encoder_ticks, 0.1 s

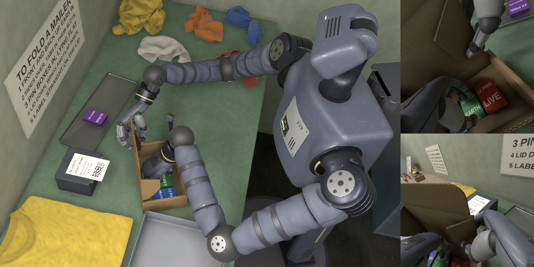R joints 21 37 -17 105 68 -65 34, 528 -150 114, -14 70 -70, 99 13 -8, 11, tips 14 37 122, 23 63 124, 6 63 123, -10 40 61, -21 39 55. L joints 52 5 -73 94 28 -99 79, 461 -76 36, -23 -2 -97, -97 -6 23, 36, tips 15 -21 124, 24 -71 125, 7 -73 125, -10 -40 66, -21 -39 60. Torso joints 690. Base. Camera 547 645 1246, -16 -58 -80, -98 17 7
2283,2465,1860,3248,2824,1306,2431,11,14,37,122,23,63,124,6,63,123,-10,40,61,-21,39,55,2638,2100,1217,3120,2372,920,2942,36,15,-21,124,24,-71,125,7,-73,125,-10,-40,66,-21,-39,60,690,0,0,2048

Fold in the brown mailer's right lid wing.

2289,2459,1854,3242,2821,1306,2433,0,16,45,120,23,58,123,6,58,122,-10,41,60,-21,40,55,2630,2099,1215,3103,2380,933,2935,46,15,-20,125,28,-86,126,7,-77,127,-10,-40,66,-21,-39,60,689,0,0,2048
